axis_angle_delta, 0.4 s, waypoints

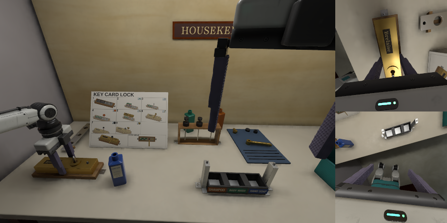R 374 -11 393, 0 0 -100, 0 -100 0, 128. L 367 617 37, 1 -1 -100, 92 39 1, 58. Base. Camera 153 40 520, 80 38 -45, 43 -90 0

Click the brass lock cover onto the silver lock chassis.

right position: -0.1 0.0 0.0
left position: 0.0 0.0 0.2; gripper: 7.0
base: 0.0 0.0 0.0
